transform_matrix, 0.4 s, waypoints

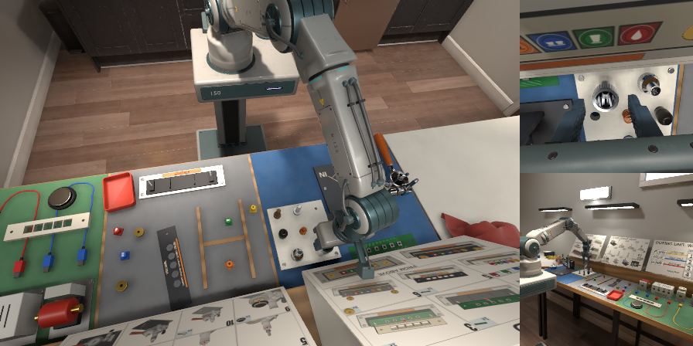R 706 162 92, 0 -1 -100, 3 -100 1, 52. Base. Camera 826 -71 707, -48 14 -87, 18 98 6
matrix: 1.000 0.029 -0.003 0.706 0.029 -1.000 -0.008 0.162 -0.003 0.008 -1.000 0.092; gripper: 0.052
base: 0.000 0.000 0.000

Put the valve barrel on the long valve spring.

matrix: 1.000 0.029 0.002 0.706 0.029 -1.000 -0.007 0.163 0.002 0.007 -1.000 0.063
